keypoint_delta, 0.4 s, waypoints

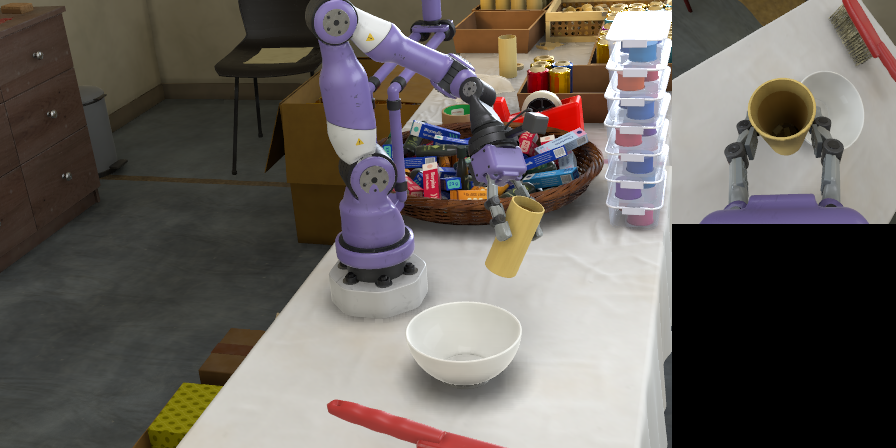R 185 559 1145, 14 71 -69, -82 -31 -48, 43. Camera 722, -4 42 91, 99 10 0

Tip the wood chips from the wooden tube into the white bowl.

R466497418431511496465501512
